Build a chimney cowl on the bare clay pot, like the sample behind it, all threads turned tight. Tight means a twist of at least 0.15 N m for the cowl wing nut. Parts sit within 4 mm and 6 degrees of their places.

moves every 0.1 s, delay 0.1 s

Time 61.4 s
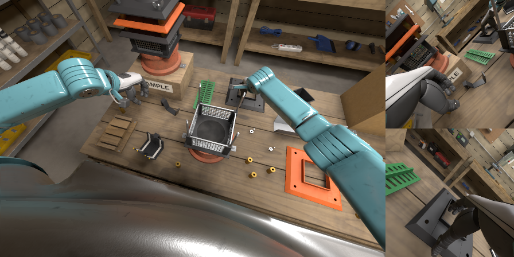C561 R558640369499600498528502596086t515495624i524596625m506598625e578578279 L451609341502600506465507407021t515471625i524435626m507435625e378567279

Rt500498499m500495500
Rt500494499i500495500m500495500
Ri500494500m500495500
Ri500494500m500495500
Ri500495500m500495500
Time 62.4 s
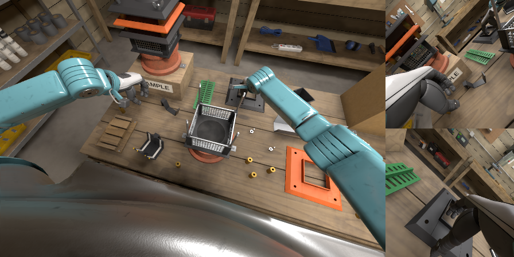C561 R558640369499600498528502596074t515492624i524580625m506583625e578578279 L451609341502600506465507407021t515471625i524435626m507435625e378567279

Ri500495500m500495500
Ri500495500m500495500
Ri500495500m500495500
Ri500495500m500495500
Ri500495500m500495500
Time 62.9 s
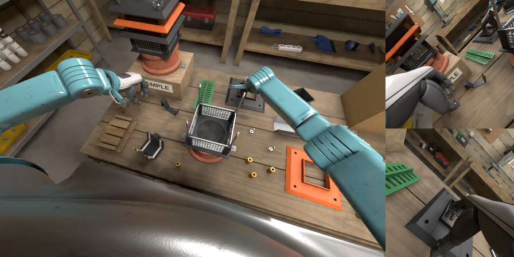C561 R558640369499600498528502596067t515492624i524572625m507575625e578578279 L451609341502600506465507407021t515471625i524435626m507435625e378567279

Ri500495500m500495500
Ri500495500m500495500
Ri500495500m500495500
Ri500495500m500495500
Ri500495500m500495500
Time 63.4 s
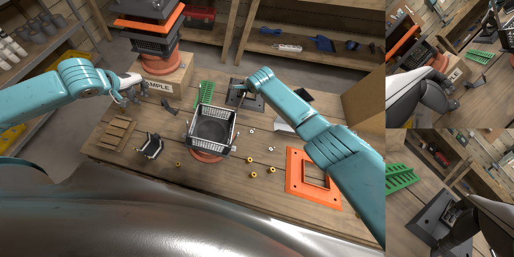C561 R558640369499600498528502596059t515492624i524565625m506568625e578578279 L451609341502600506465507407021t515471625i524435626m507435625e378567279

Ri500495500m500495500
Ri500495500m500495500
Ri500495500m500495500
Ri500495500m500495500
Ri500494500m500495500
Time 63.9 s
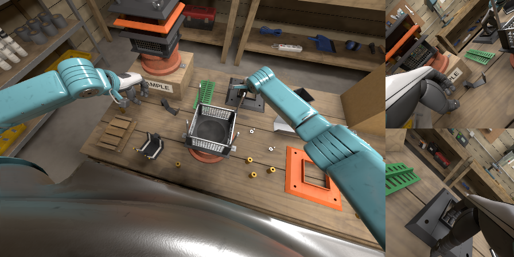C561 R558640369499600498528502596052t515492624i524558626m506560625e578578279 L451609341502600506465507407021t515471625i524435626m507435625e378567279

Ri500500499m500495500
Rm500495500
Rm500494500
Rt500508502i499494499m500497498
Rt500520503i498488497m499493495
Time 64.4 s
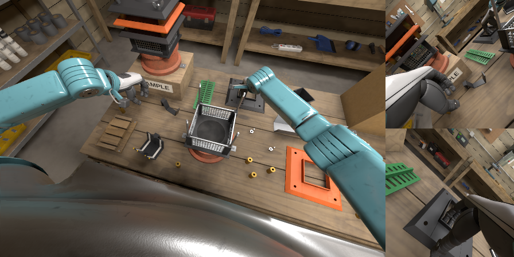C561 R558640369499600498528502596048t515492624i524556625m507554626e578578279 L451609341502600506465507407021t515471625i524435626m507435625e378567279

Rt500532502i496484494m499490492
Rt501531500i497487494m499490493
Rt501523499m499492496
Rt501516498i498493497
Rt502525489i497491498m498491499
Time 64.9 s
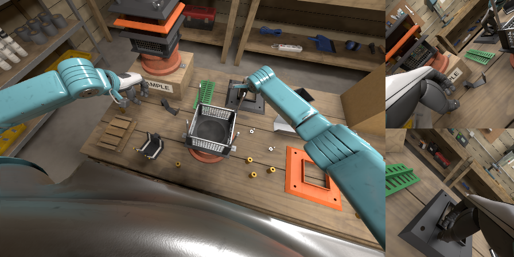C561 R558639369499600498528502596003t516524627i522542620m506543618e578578279 L451609341502600506465507407021t515471625i524435626m507435625e378567279

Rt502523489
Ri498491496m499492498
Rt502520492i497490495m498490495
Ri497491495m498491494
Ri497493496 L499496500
